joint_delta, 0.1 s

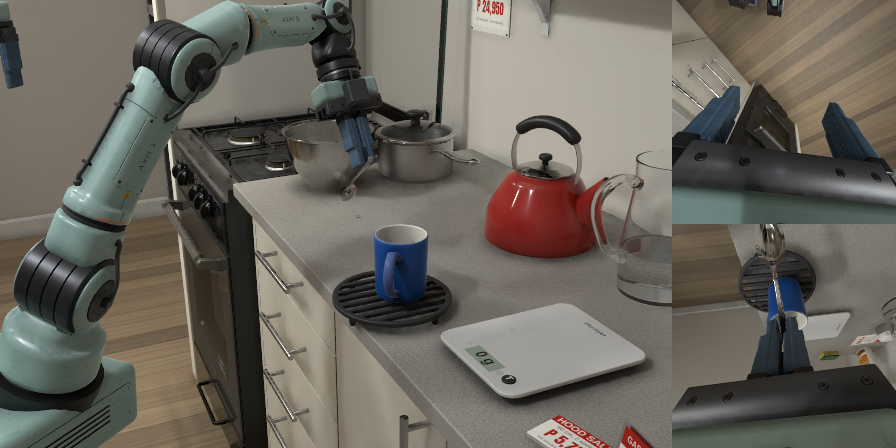R joints -5 14 -20 69 -40 98 113, 313 -450 200, -31 -38 -87, 77 -63 0, 8. L joints 31 -20 45 87 -7 104 10, 206 174 313, 0 0 -100, 0 100 0, 94. Torso joints 299. Camera -747 -862 545, 85 37 -37, 39 -92 -3

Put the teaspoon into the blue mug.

R502453475551384499445492
